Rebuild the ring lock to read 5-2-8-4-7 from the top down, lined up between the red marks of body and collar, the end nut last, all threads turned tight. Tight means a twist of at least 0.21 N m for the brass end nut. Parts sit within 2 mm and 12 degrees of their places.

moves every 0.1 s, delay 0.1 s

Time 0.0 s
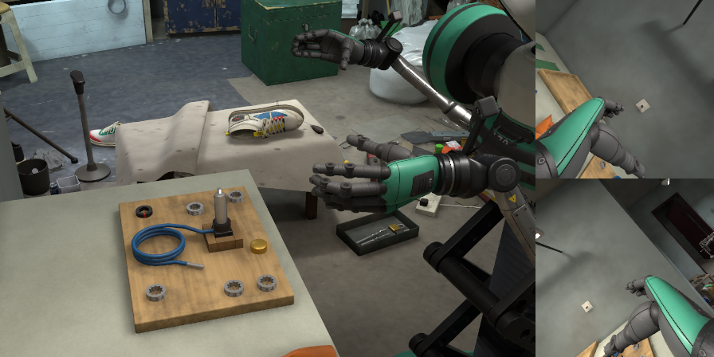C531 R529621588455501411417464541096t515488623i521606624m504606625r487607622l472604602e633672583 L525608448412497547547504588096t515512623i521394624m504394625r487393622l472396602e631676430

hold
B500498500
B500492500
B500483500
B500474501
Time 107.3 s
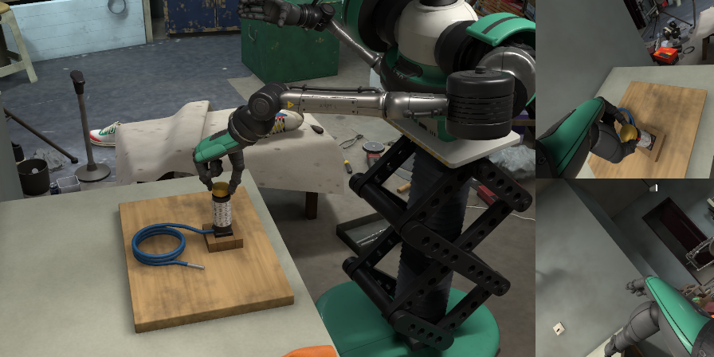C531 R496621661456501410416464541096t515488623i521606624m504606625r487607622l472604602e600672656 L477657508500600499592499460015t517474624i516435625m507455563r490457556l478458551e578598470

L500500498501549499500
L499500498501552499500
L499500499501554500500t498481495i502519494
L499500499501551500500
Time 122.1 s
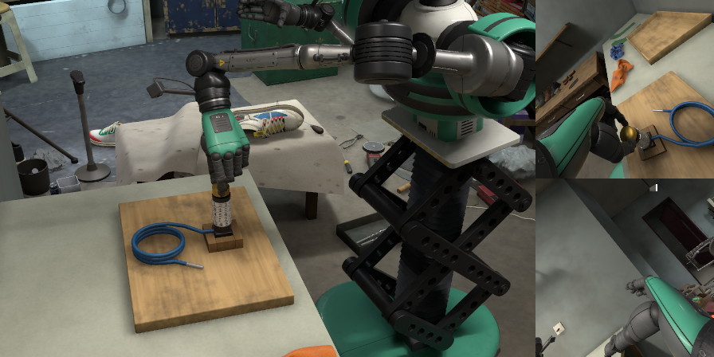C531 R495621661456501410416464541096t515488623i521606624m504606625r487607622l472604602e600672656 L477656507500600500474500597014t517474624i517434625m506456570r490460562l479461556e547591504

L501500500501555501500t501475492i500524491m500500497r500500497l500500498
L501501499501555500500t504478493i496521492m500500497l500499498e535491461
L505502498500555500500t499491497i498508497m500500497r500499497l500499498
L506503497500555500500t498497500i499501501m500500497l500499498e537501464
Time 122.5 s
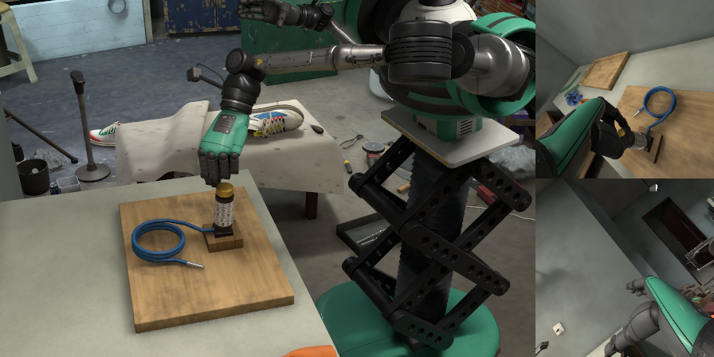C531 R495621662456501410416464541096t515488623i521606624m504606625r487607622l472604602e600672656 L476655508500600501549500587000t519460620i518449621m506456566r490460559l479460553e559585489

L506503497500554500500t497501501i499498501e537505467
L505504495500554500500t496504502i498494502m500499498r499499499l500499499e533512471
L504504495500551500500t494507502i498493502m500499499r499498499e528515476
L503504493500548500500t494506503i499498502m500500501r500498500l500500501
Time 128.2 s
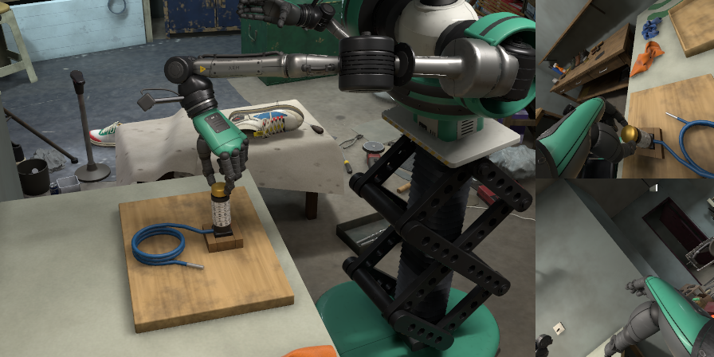C531 R496621661456501410416464541096t515488623i521606624m504606625r487607622l472604602e600672656 L478656507501600500432501573016t516476624i515434625m507456573r490460565l479461559e542599512

L500499499501550500500i505532486m500500497r500500497
L501500500500557500500t503469489i505531487m500500497r500500497l501500497
L501499500500558500500t502472490i505528489m500500497r500500497e532478461
L500499501501558501500t502475492i504525491m500500497r500500497l500500498
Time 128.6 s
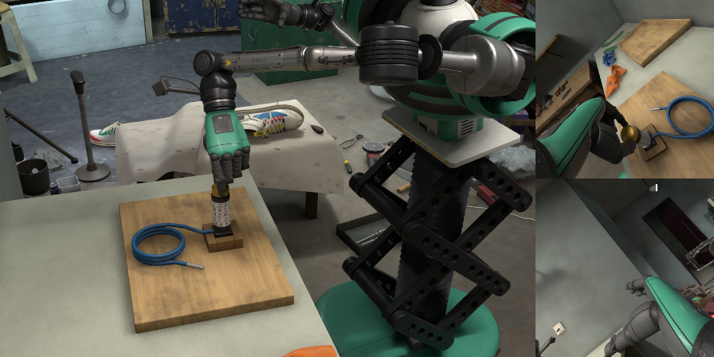C531 R496621661456501410416464541096t515488623i521606624m504606625r487607622l472604602e600672656 L478656507501600500488500599015t515475624i516434625m507456569r490460561l479461556e551590499

L500500501501558500500t502479494i501521493m500500497r500499497l500500498e536488463
L501500501501558500500t503480494i499520493m500500497l500500498
L501500501501558500500t503482495i500519494m500500497r500499498l500499498
L501500501501558501500t502483496i502518495e537510467
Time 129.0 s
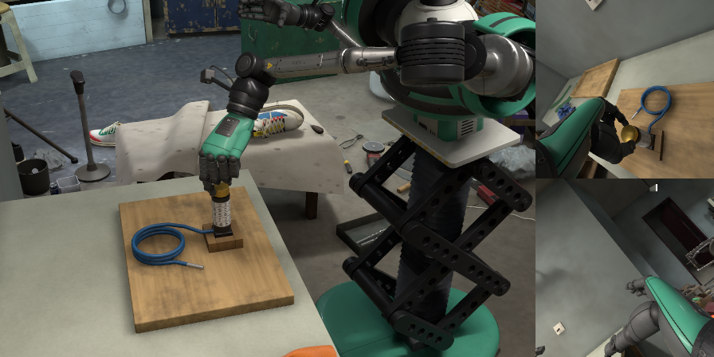C531 R496621661456501410416464541096t515488623i521606624m504606625r487607622l472604602e600672656 L478656508501600500564500577015t515475624i516433625m507456565r491459558l479461553e565585484

L502500501502557501500m500499498r499499499l500499499
L502500501502553500500i503519494l500499499
L501500501501547500500t500484496r499499499e515517486
L500500500501544500500t500485496i503518495r500498499l500499499
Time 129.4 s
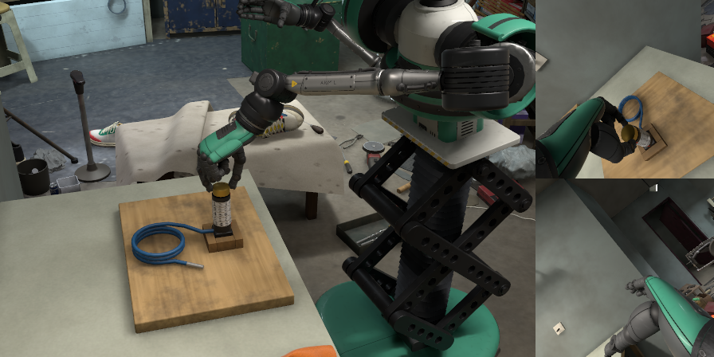C531 R496621661456501410416464541096t515488623i521606624m504606625r487607622l472604602e600672656 L478656508501600500600499509016t517475624i515433626m507455563r490459557l478459551e577590473

L501499501502543500500t500486496i503517495
L501500500502543500500e494539496
L501500500501547500500t500485496e486546502
L501500499501553500500t500483495i503519494
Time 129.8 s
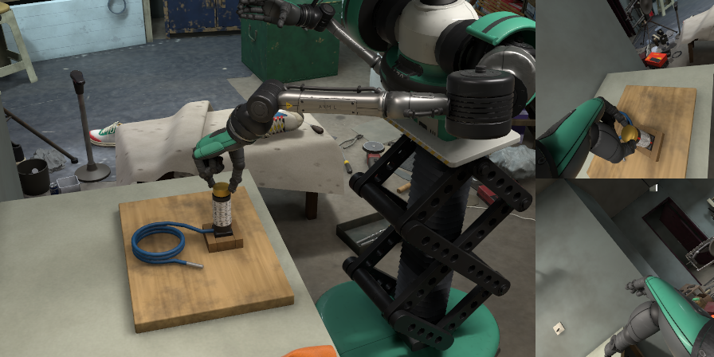C531 R496621661456501410416464541096t515488623i521606624m504606625r487607622l472604602e600671656 L478656508500600499587499450016t516475624i515433626m507455562r490457556l478458551e578600470

L501500500501557500500t500481495i503521493
L501500500501559500500i503522493
L501499501501545500500t501481494
L501499501501523500500
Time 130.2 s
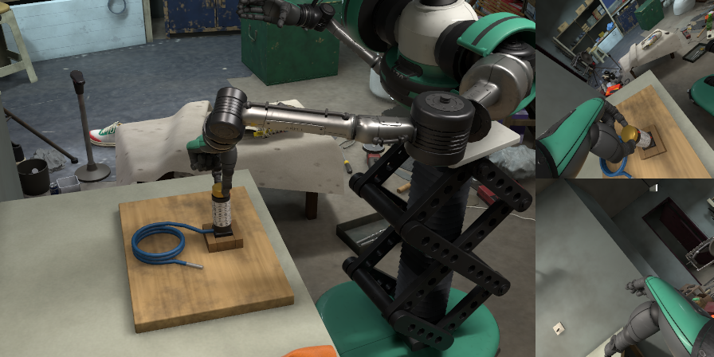C531 R496621661456501410416464541096t515488623i521606624m504606625r487607622l472604602e600672656 L478656508500600500528500404016t516474624i515433625m507455562r490457556l478458551e564611478

hold
hold
hold
L501503499498492499500t500492498i501509497
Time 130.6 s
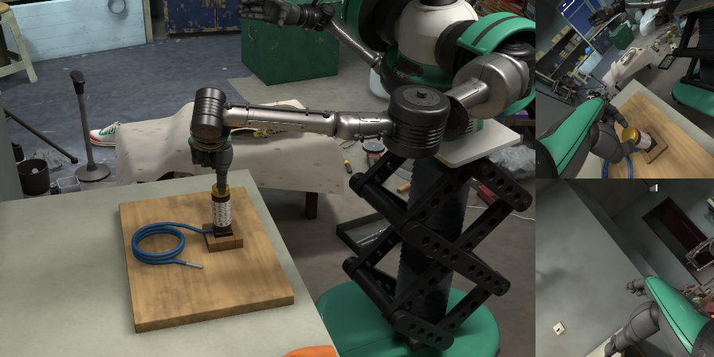C531 R496621661456501410416464541096t515488623i521606624m504606625r487607622l472604602e600672656 L478655508500600501508501400008t515470623i516439624m507455562r490457556l478458551e559611483

L501502498498482499500t501500500i501500500
L502502498498467500500t501504501i500496501e531496473
L501503498499454500500t501505501i499495501
L501503499499447500500t500505501i499495501
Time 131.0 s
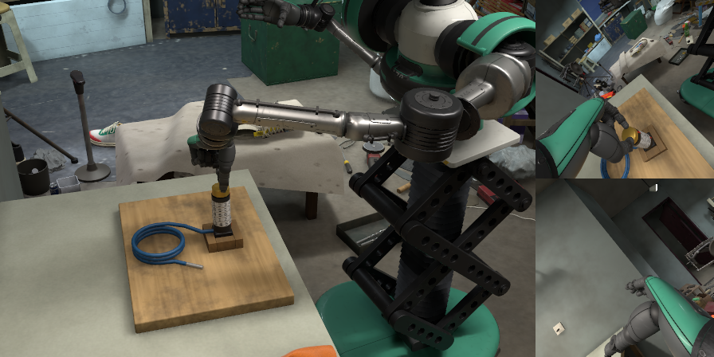C531 R496621661456501410416464541096t515488623i521606624m504606625r487607622l472604602e600672656 L479655508501600499531499405010t515471623i516437625m507455562r490457556l478458551e565611478

L500503499500447501500t500504500i499496500e533485480
L499503499500449501500t500506500i499492500m500501502r500501502l500501501
L499503499500451501500t500504501i500493500m500501506r500502504l500501503
L499502500499452501500t500503501i500495500r500503505l501502506
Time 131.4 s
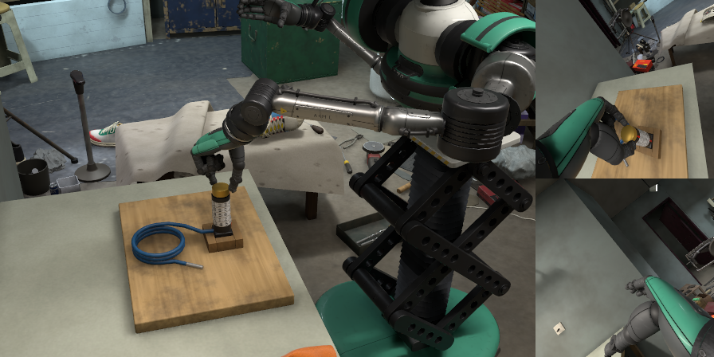C531 R496621661456501410416464541096t515488623i521606624m504606625r487607622l472604602e600672656 L479655508501600499586498448020t515477624i515429625m507455563r490457556l478459551e578605470

L500500501499452501500i500499500m500500506r500501506e498492502
L499500501499451501500i500501500m499500506l500500502
L499500501499449501500r500500504l500500502
L498500500499447501500m500500503r500500502
